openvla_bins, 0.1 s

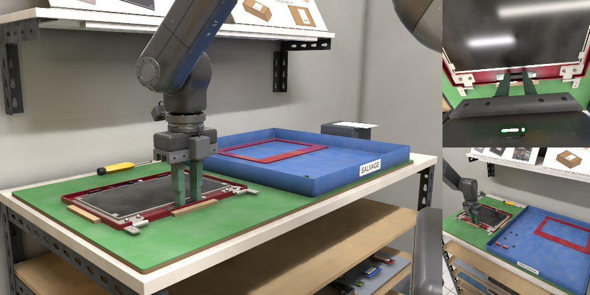R -60 89 765, 1 98 20, 71 -15 69, 27. Base. Camera 1064, 0 -98 -20

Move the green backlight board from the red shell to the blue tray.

128 126 128 128 128 128 0 128 128 128
